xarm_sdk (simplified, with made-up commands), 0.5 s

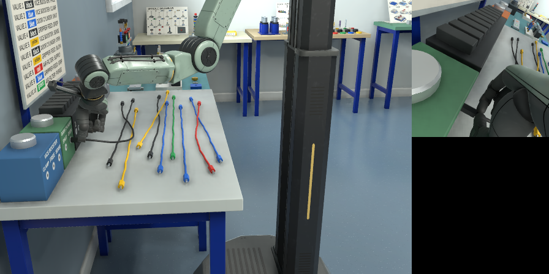R 592 213 898, 21 7 -98, 1 -100 -7, 0, tips 23 44 129, 26 64 132, 8 52 84, -13 49 75. Base. Camera 273 1444 1357, -3 -94 -35, -100 4 -1
arm.set_servo_cartesian([591.9, 212.9, 897.9, -176.0, -12.0, 0.0])
arm.set_gripper_position(0)
arm.move_thumb(22.8, 44.1, 128.7)
arm.move_index(25.9, 64.0, 131.6)
arm.move_middle(8.4, 52.2, 83.5)
arm.move_ring(-13.3, 49.4, 74.5)
base.move(0.0, 0.0, 0.0)

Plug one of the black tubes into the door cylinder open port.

arm.set_servo_cartesian([590.4, 214.3, 896.7, -176.0, -11.8, 0.1])
arm.set_gripper_position(26)
arm.move_thumb(22.3, 39.0, 129.0)
arm.move_index(23.9, 73.9, 130.6)
arm.move_middle(7.4, 52.2, 89.3)
arm.move_ring(-13.3, 48.5, 79.5)
base.move(-0.4, 0.0, 0.0)
